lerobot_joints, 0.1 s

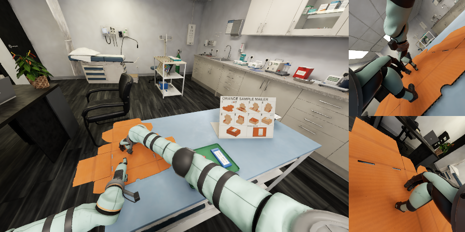R joints 74 5 -37 28 70 -55 -6, 663 21 15, 1 0 -100, 72 70 0, 44, tips 12 11 104, 17 68 105, 3 67 105. L joints 57 36 -79 108 5 -84 122, 524 27 46, 54 -15 -83, -82 12 -56, 25, tips 13 -14 91, 13 -66 92, 5 -36 63. Torso joints 225. Base. Head -23 26. Camera 154 -35 587, 75 -35 -56, -38 -92 6
{"right_j1.pos": 74.0, "right_j2.pos": 5.2, "right_j3.pos": -37.2, "right_j4.pos": 28.5, "right_j5.pos": 70.1, "right_j6.pos": -54.7, "right_j7.pos": -5.5, "right_grip.pos": 54, "right_thumb_x.pos": 12.1, "right_thumb_y.pos": 11.3, "right_thumb_z.pos": 104.3, "right_index_x.pos": 17.5, "right_index_y.pos": 67.9, "right_index_z.pos": 105.3, "right_middle_x.pos": 3.0, "right_middle_y.pos": 67.1, "right_middle_z.pos": 105.1, "left_j1.pos": 57.4, "left_j2.pos": 36.4, "left_j3.pos": -79.1, "left_j4.pos": 107.6, "left_j5.pos": 4.8, "left_j6.pos": -84.1, "left_j7.pos": 121.9, "left_grip.pos": 31, "left_thumb_x.pos": 12.8, "left_thumb_y.pos": -13.5, "left_thumb_z.pos": 90.7, "left_index_x.pos": 13.3, "left_index_y.pos": -65.6, "left_index_z.pos": 91.6, "left_middle_x.pos": 4.8, "left_middle_y.pos": -36.2, "left_middle_z.pos": 62.7, "t1.pos": 224.5, "forward.pos": 0.0, "left.pos": 0.0, "turn_left.pos": 0.0, "pan.pos": -22.8, "tilt.pos": 26.5}

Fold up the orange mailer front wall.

{"right_j1.pos": 73.7, "right_j2.pos": 4.5, "right_j3.pos": -37.2, "right_j4.pos": 26.6, "right_j5.pos": 70.2, "right_j6.pos": -53.3, "right_j7.pos": -6.9, "right_grip.pos": 62, "right_thumb_x.pos": 16.9, "right_thumb_y.pos": 6.1, "right_thumb_z.pos": 104.9, "right_index_x.pos": 17.5, "right_index_y.pos": 66.9, "right_index_z.pos": 105.3, "right_middle_x.pos": 4.0, "right_middle_y.pos": 69.1, "right_middle_z.pos": 106.1, "left_j1.pos": 57.7, "left_j2.pos": 37.1, "left_j3.pos": -78.1, "left_j4.pos": 109.6, "left_j5.pos": 9.7, "left_j6.pos": -84.5, "left_j7.pos": 119.8, "left_grip.pos": 31, "left_thumb_x.pos": 12.9, "left_thumb_y.pos": -13.3, "left_thumb_z.pos": 90.8, "left_index_x.pos": 13.3, "left_index_y.pos": -65.7, "left_index_z.pos": 91.6, "left_middle_x.pos": 4.7, "left_middle_y.pos": -36.3, "left_middle_z.pos": 63.0, "t1.pos": 223.8, "forward.pos": 0.0, "left.pos": 0.0, "turn_left.pos": 0.0, "pan.pos": -22.7, "tilt.pos": 26.5}
